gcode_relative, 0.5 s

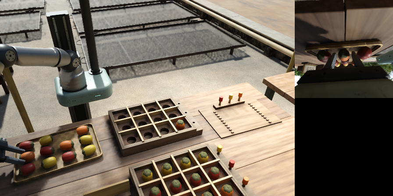R 513 -278 34, -2 71 -71, -100 -3 0, 49. Base. Camera 1307 -20 802, -75 29 -59, 37 93 -1

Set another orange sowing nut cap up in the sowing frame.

G91 G1 X0.0 Y0.6 Z-3.7 A0.0 B0.0 C0.0 S33.4
